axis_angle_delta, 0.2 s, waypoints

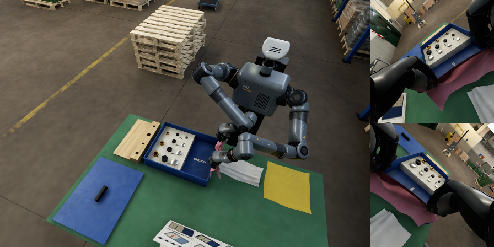R 404 -65 1018, 0 -1 -100, 25 -97 1, 0, tips 17 43 124, 25 58 124, 6 53 126, -13 49 121. L 567 -23 1017, 0 0 -100, -25 97 0, 0, tips 17 -47 123, 25 -61 124, 6 -61 124, -13 -56 121. Base. Camera 1149 79 1985, -58 -31 -76, -51 86 3

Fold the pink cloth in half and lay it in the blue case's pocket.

right position: 0.3 -2.5 -1.1; rotation: 0.96 -0.28 0.08 0.1; gripper: 0.0; thumb: 0.1 1.1 -0.4; index: -0.1 -0.4 -0.1; middle: 0.0 -0.6 -0.3; ring: 0.0 0.0 0.0
left position: 0.4 -2.4 -1.0; rotation: 0.44 -0.89 -0.06 0.2; thumb: 0.1 -0.7 -0.3; index: 0.0 0.3 -0.1; middle: 0.0 0.3 -0.1; ring: 0.0 -0.1 0.0
base: 0.0 0.0 0.0
